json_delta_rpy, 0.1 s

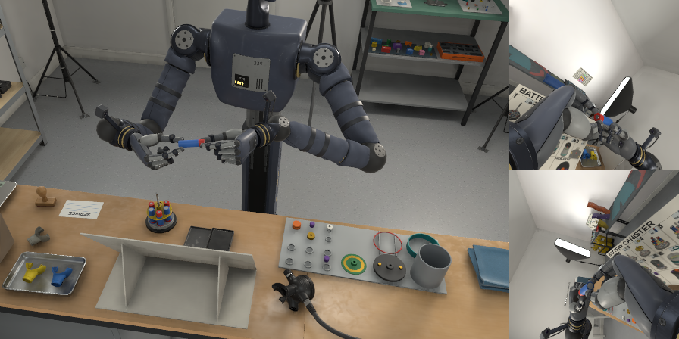R 562 -63 403, -29 93 23, 88 35 -32, 4, tips 15 32 124, 16 58 125, 7 44 67, -10 40 60, -21 40 54. L 541 2 410, 34 -94 -3, -93 -32 -20, 7, tips 16 -31 124, 16 -60 126, 7 -45 62, -10 -43 56, -22 -42 51. Base. Camera 1375 335 1112, -73 -18 -66, -26 96 3

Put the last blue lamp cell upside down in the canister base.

{"right": {"grip": 0.00, "middle": {"middle_x": 0.0, "middle_y": 0.1, "middle_z": -1.3}, "ring": {"ring_x": 0.1, "ring_y": 0.4, "ring_z": -1.9}, "little": {"little_x": -0.1, "little_y": 0.7, "little_z": -1.0}}, "left": {"grip": 0.10, "thumb": {"thumb_x": -0.1, "thumb_y": 1.6, "thumb_z": 0.1}, "index": {"index_x": -0.2, "index_y": -1.5, "index_z": 0.2}}}
